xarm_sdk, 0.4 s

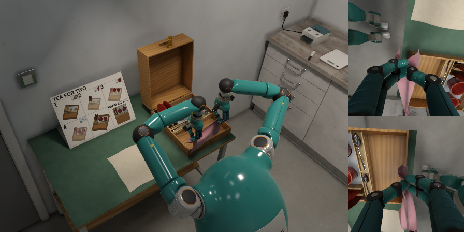R 397 -285 192, 1 0 -100, -100 -5 -1, 0, tips 0 -4 142, 12 8 146, -12 8 145. L 384 -88 188, 1 1 -100, 100 4 1, 0, tips 0 -3 141, 12 -4 143, -12 0 144. Base. Camera -393 739 1446, 53 -47 -70, -63 -78 5
right.set_servo_cartesian([397.4, -284.6, 191.6, -179.5, 0.0, -87.0])
right.set_gripper_position(0)
right.move_thumb(0.0, -3.5, 141.9)
right.move_index(11.5, 7.6, 145.6)
right.move_middle(-11.5, 8.4, 144.7)
left.set_servo_cartesian([384.1, -88.0, 187.9, 179.4, -0.7, 92.4])
left.set_gripper_position(0)
left.move_thumb(0.0, -3.3, 140.9)
left.move_index(11.5, -3.8, 143.3)
left.move_middle(-11.5, -0.3, 143.9)
base.move(0.0, 0.0, 0.0)

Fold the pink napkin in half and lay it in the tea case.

right.set_servo_cartesian([398.7, -284.2, 191.7, -179.6, -0.1, -87.2])
right.move_thumb(0.0, 14.5, 130.8)
right.move_index(11.5, -11.3, 136.3)
right.move_middle(-11.5, -6.8, 137.4)
left.set_servo_cartesian([385.1, -86.4, 187.1, 179.5, -0.7, 92.4])
left.move_thumb(0.0, -18.8, 130.5)
left.move_index(11.5, 8.1, 137.2)
left.move_middle(-11.5, 14.6, 135.9)
base.move(-10.3, -30.5, -4.0)
